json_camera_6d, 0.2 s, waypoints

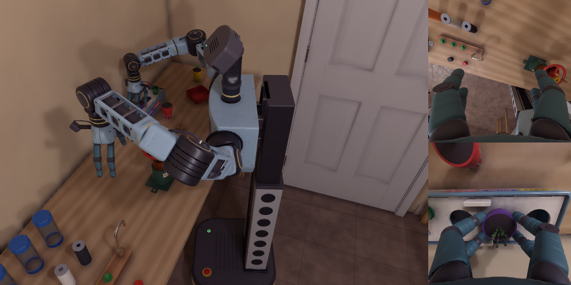R -366 -191 1633, -1 74 67, -33 63 -70, 40, tips 19 -28 130, 19 28 131, -19 29 131, -19 -29 131. L -301 41 989, 0 74 67, 3 -67 74, 112, tips 19 66 131, 19 -66 131, -19 -66 131, -19 66 131. Base. Camera 1890, 1 -74 -67
{"right": {"position": [-0.366, -0.191, 1.633], "rotation": [0.943, 0.228, -0.242, -0.332, 0.632, -0.700], "gripper": 0.040, "thumb": [0.019, -0.028, 0.130], "index": [0.019, 0.028, 0.131], "middle": [-0.019, 0.029, 0.131], "ring": [-0.019, -0.029, 0.131]}, "left": {"position": [-0.301, 0.041, 0.989], "rotation": [-1.000, -0.022, 0.019, 0.029, -0.670, 0.742], "gripper": 0.112, "thumb": [0.019, 0.066, 0.131], "index": [0.019, -0.066, 0.131], "middle": [-0.019, -0.066, 0.131], "ring": [-0.019, 0.066, 0.131]}, "base": [0.000, 0.000, 0.000]}

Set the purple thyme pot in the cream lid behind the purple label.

{"right": {"position": [-0.366, -0.189, 1.636], "rotation": [0.943, 0.228, -0.242, -0.332, 0.631, -0.701], "gripper": 0.025, "thumb": [0.019, -0.021, 0.129], "index": [0.019, 0.015, 0.128], "middle": [-0.019, 0.016, 0.128], "ring": [-0.019, -0.016, 0.128]}, "left": {"position": [-0.300, 0.042, 0.988], "rotation": [-1.000, -0.022, 0.019, 0.029, -0.670, 0.742], "gripper": 0.112, "thumb": [0.019, 0.066, 0.131], "index": [0.019, -0.066, 0.131], "middle": [-0.019, -0.066, 0.131], "ring": [-0.019, 0.066, 0.131]}, "base": [0.000, 0.000, 0.000]}
